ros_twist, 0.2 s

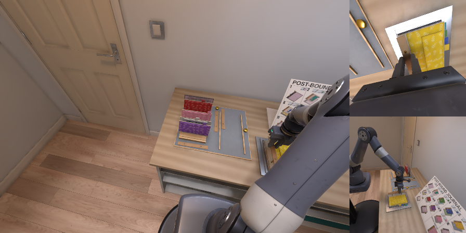R 471 -225 79, -1 -1 -100, 1 -100 1, 19. Base. Camera 16 170 731, 62 14 -77, 22 -97 0

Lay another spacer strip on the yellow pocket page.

twist: {linear: {x: -0.004, y: 0.004, z: -0.076}, angular: {x: 0.00, y: 0.00, z: 0.00}}
gripper: {position: 0.000}
cmd_vel: {linear: {x: 0.000, y: 0.000}, angular: {z: 0.00}}
